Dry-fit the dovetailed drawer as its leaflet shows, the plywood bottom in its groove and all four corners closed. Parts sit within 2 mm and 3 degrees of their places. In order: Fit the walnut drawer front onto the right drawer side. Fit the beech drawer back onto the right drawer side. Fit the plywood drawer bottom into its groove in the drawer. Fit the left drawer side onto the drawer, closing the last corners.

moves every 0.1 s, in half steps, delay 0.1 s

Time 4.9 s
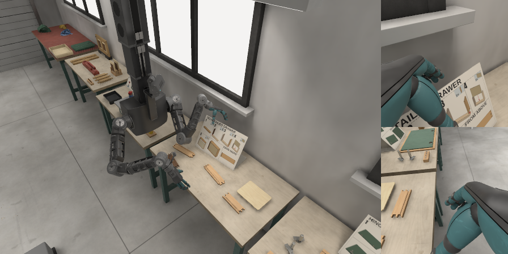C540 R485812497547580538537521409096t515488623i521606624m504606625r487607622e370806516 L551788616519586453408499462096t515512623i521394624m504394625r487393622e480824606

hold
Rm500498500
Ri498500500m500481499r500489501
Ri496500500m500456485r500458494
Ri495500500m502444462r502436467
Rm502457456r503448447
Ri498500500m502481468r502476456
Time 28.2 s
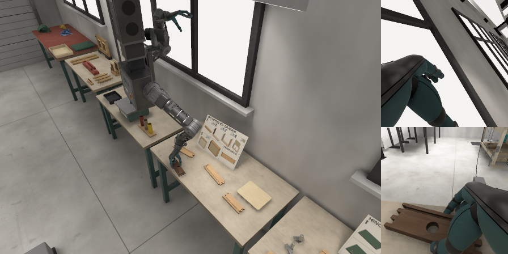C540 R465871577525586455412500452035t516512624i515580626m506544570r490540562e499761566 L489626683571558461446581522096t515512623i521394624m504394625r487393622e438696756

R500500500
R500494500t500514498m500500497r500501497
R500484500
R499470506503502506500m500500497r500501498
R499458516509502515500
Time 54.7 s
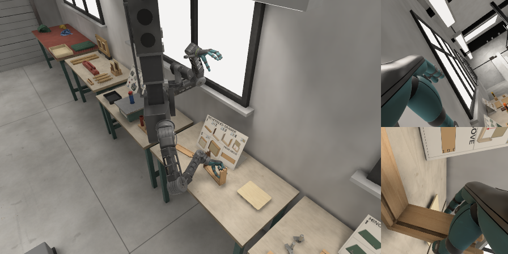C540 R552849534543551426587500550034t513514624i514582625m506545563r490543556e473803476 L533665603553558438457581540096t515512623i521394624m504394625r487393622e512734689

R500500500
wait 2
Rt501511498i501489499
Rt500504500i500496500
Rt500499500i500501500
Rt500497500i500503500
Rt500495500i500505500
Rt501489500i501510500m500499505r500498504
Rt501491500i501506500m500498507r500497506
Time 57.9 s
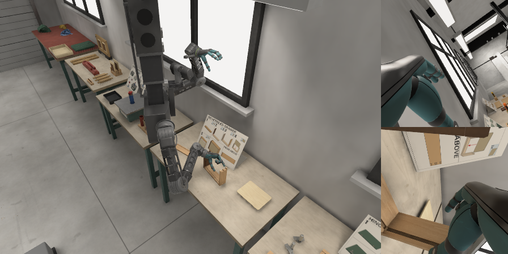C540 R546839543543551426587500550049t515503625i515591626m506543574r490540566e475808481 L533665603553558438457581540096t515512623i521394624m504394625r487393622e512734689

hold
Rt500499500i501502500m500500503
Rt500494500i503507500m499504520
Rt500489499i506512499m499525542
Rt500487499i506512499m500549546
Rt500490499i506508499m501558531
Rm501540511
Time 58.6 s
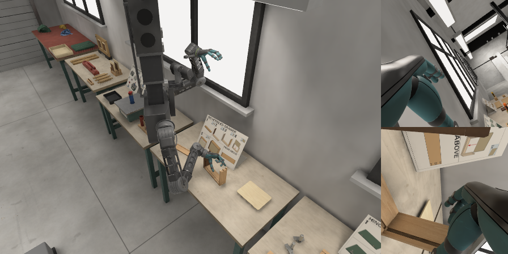C540 R546839543543551426587500550084t515491624i521604625m505575622r490540566e475808481 L533665603553558438457581540096t515512623i521394624m504394625r487393622e512734689

Rm501520500
hold
R502498500500500502500t500508501i500496501m500497499
R510482503495500510500t500512502i500488501m500488500
R522464506490502519500t500515501i500487501m500488500
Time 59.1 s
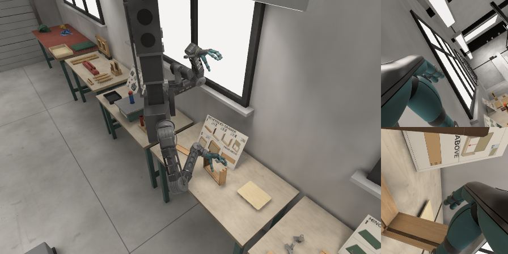C540 R547839543542552425587501550096t515492624i524603625m506603625r490540566e475808481 L533665603553558438457581540096t515512623i521394624m504394625r487393622e512734689

R551452511489502531500t500513500i500489500m500488500
R581448513490500541500t500510500i500490500m500488500
R606454508504494547500t500513500i500489500m500488500
R615466496520488548500t500514500i500489500m500488500
R606482478536480543500i500489500m500488500 L500500500
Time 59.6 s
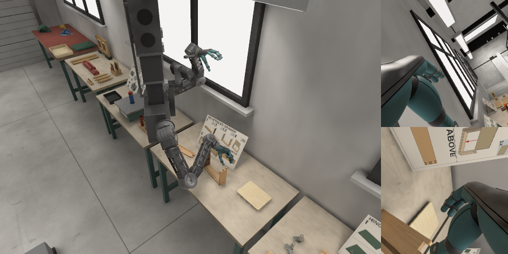C540 R564828545526560424580530551057t515511625i524583626m506583625r490540566e489811491 L533665603553558438457581540096t515512623i521394624m504394625r487393622e512734689

R592494464545476536500t500510500i500488500m500488500
R573504452552474525500t500501500i500498500m500498500
R559512443557474515500t500501500i500496500m500497500
R546520434560474507500i500497500
R539524427562478502500t501506499i500493499m500495499r500500499
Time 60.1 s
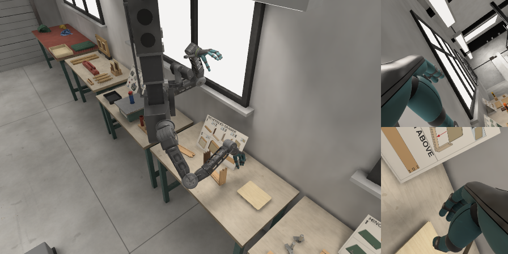C540 R584829536520590462559520578037t515521625i524573626m506573625r490540566e492806487 L533665603553558438457581540096t515512623i521394624m504394625r487393622e512735689

R530530418563482496500t500502500i500498500m500499500r501500500
R524536412563488492500t500507499i500497499m500497499r500500499
R515544401561494488500t499500500i500501500m500500501r500500501e459534512
R508550394560502483500e467546529
R498560389558512481500t500498500m500501500
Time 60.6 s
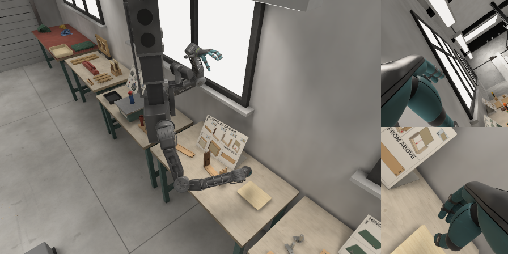C540 R591837515528594516549471583028t515526624i524568625m506569625r490540566e481808483 L533665603553558438457581540096t515512623i521394624m504394625r487393622e512734689

R492566389554522483500
R487570402546528484500
R487568422536530485500
R492558453523528488500
R498544478513522489500
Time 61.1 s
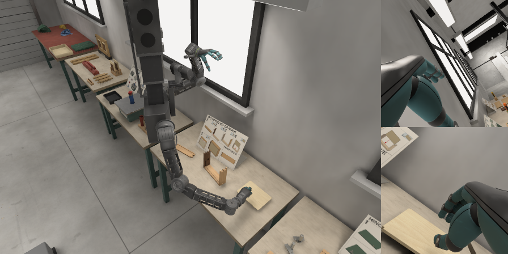C540 R589854492548576544555435552030t515524624i524569625m506570625r490540566e476818493 L533665603553558438457581540096t515512623i521394624m504394625r487393622e512735689

R501524494507512495500
hold
hold
hold
hold
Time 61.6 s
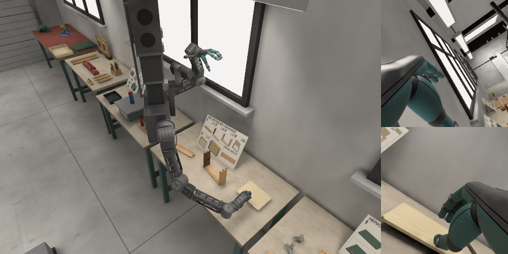C540 R589858490554572543557431544030t515524624i524569625m506570625r490540566e475821497 L533665603553558438457581540096t515512623i521394624m504394625r487393622e512735689

hold
R504516500500500498500
R506530501502500496500
R506538503503500494500
R506532503502500496500
R508528505
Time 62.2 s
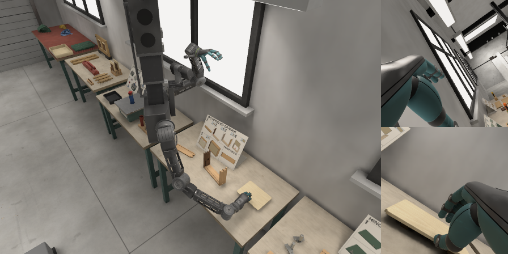C540 R590863490556570544555429544030t515524624i524569625m506570625r490540566e479821498 L533665603553558438457581540096t515512623i521394624m504394625r487393622e512735689

R513520509
R515512513
R515508513
R519504514
R523500516
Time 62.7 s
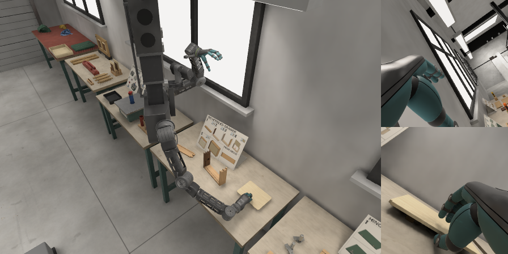C540 R593867493556570545555428543030t515524624i524569625m506570625r490540566e484821501 L533665603553558438457581540096t515512623i521394624m504394625r487393622e512735689

R526500518t500499501
R526500520
R524500520
R524502520
R524502520t500499500
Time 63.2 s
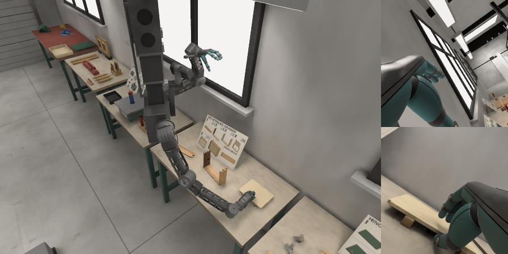C540 R599867497556570545555429543030t515525624i524569625m506570625r490540566e489820503 L533665603553558438457581540096t515512623i521394624m504394625r487393622e512735689

R524500520
R515500513t500498500
R506502505
hold
hold
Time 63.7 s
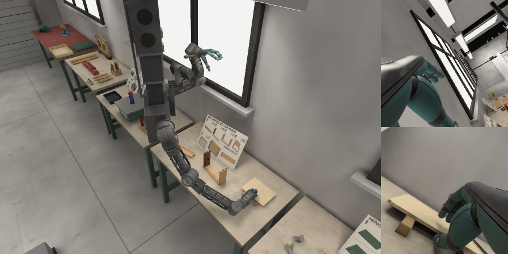C540 R604867501556570545555429543030t515525624i524569625m506570625r490540566e493818505 L533665603553558438457581540096t515512623i521394624m504394625r487393622e512735689

Rt500497500
R504500502t500497501
R507500507
R509500509
R509502509
R509502509t499497500
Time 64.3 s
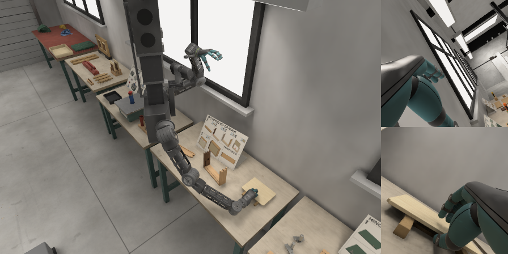C540 R605867502556570545555429543030t515524625i524569625m506570625r490540566e494818505 L533665603553558438457581540096t515512623i521394624m504394625r487393622e512735689

R511502509
R511502509
R511502509
R509502511
R498502502
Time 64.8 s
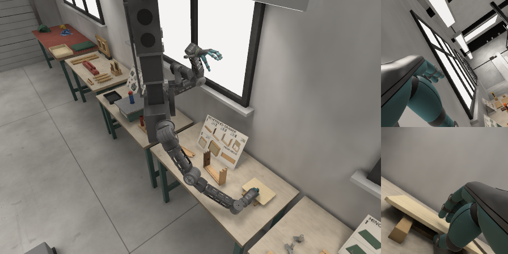C540 R607867503556570544555429543031t516524624i524569625m506570625r490540566e497817506 L533665603553558438457581540096t515512623i521394624m504394625r487393622e512735689

hold
hold
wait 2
Rt499498501
R500500502
R502496504
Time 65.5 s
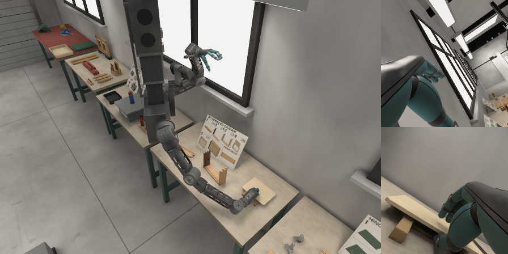C540 R607867503556570544555429543031t515524624i524569625m506570625r490540566e496817506 L533665603553558438457581540096t515512623i521394624m504394625r487393622e512735689

R502488504500500498500
R504480504502500496500
R506472505
R508466505504500496500t501502499
R507460507502500496500
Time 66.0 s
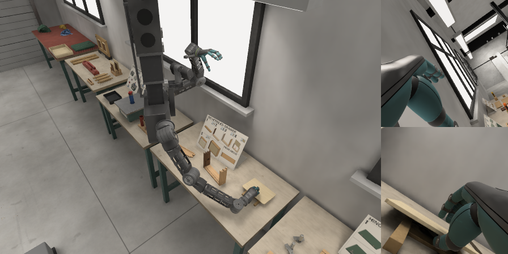C540 R608864504557569545554427543033t514521625i524569625m506570625r490540566e495818506 L533665603553558438457581540096t515512623i521394624m504394625r487393622e512735689

R511454509t501503499
R515450513
R521448516
R526450520498500502500
R532454525491500511500t500502500
